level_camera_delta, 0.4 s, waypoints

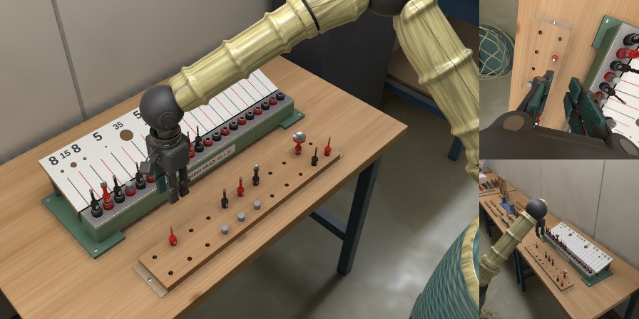R -147 866 786, 0 100 0, -70 0 72, 30. Base. Camera 1043, 0 70 71, 100 0 0

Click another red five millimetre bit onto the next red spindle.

R492583461499500500500 B500500500
